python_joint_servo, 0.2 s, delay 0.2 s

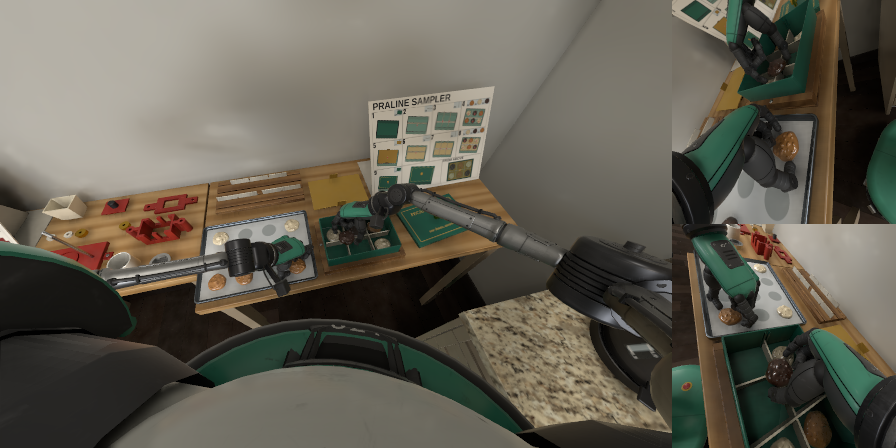R joints 52 28 -80 79 88 -44 -25, 416 28 40, -24 12 -96, 40 92 1, 37, tips 15 11 125, 15 82 126, 7 43 74, -10 40 66, -22 39 59. L joints 16 63 -64 119 17 -37 39, 318 157 5, 0 0 -100, -83 56 0, 35, tips 15 -13 111, 15 -81 112, 6 -44 74, -10 -40 66, -22 -39 59. Torso joints 422. Base. Head 8 56. Camera 72 10 610, 56 8 -83, 14 -99 0
right.servo_j([0.902, 0.484, -1.404, 1.386, 1.541, -0.767, -0.431])
right.gripper.move(0.037)
right.move_thumb(0.015, 0.011, 0.125)
right.move_index(0.015, 0.082, 0.126)
right.move_middle(0.007, 0.043, 0.074)
right.move_ring(-0.010, 0.040, 0.066)
right.move_little(-0.022, 0.039, 0.059)
left.servo_j([0.276, 1.099, -1.123, 2.074, 0.300, -0.637, 0.682])
left.gripper.move(0.035)
left.move_thumb(0.015, -0.013, 0.111)
left.move_index(0.015, -0.081, 0.112)
left.move_middle(0.006, -0.044, 0.074)
left.move_ring(-0.010, -0.040, 0.066)
left.move_little(-0.022, -0.039, 0.059)
torso.move(0.422)
base.move(0.000, 0.000, 0.000)
head.move(0.139, 0.971)

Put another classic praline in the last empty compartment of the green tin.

right.gripper.move(0.026)
right.move_thumb(0.015, 0.017, 0.125)
right.move_index(0.015, 0.075, 0.126)
right.move_little(-0.021, 0.039, 0.059)
left.servo_j([0.299, 1.097, -1.154, 2.064, 0.289, -0.632, 0.700])
left.gripper.move(0.025)
left.move_thumb(0.017, -0.019, 0.107)
left.move_index(0.017, -0.074, 0.108)
left.move_middle(0.006, -0.044, 0.073)
left.move_ring(-0.010, -0.040, 0.065)
left.move_little(-0.021, -0.039, 0.058)
